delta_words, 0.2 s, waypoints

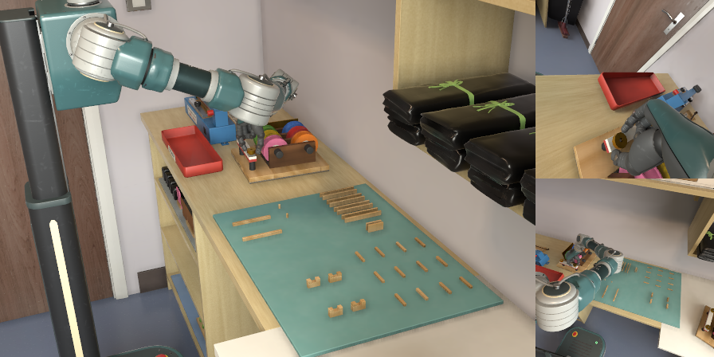R -80 746 1794, 1 100 1, -82 0 57, 18, tips 16 23 125, 16 69 126, 7 43 68, -10 42 59, -22 40 54. Base. Camera 833, -2 43 90, 100 4 0

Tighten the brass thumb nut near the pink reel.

R left 1 open 1t499500500i500499500m500500505r500499504l501499504 B500500500
